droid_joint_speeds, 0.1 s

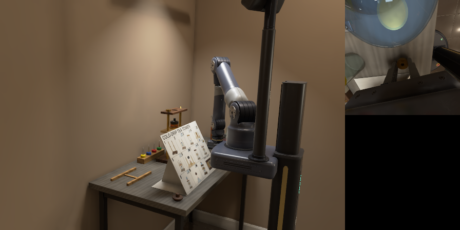R joints 46 58 120 -4 3 37, 250 -199 29, -1 0 -100, -98 -18 1, 29. Torso joints 575. Base. Camera -305 1444 614, 46 -87 -18, -88 -47 3

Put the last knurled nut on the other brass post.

[0.03, -0.77, 0.19, 0.33, 0.59, -1.45, 0.83, 0.000, 0.000, 0.000, 0.00]
